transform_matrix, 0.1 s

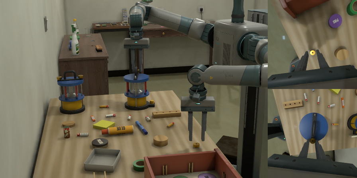R 541 -168 186, 0 0 -100, 91 -42 0, 25. L 486 453 48, 0 0 -100, 93 -36 0, 36. Base. Camera 1108 1728 688, -26 -92 -30, -96 28 -3
right matrix: 0.421 0.907 -0.001 0.541 0.907 -0.421 -0.002 -0.168 -0.002 0.000 -1.000 0.186; gripper: 0.025
left matrix: 0.365 0.931 -0.001 0.486 0.931 -0.365 -0.003 0.453 -0.004 0.000 -1.000 0.048; gripper: 0.036
base: 0.000 0.000 0.000

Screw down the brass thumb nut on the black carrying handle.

right matrix: 0.880 0.475 -0.003 0.537 0.475 -0.880 -0.002 -0.164 -0.004 0.000 -1.000 0.186; gripper: 0.021
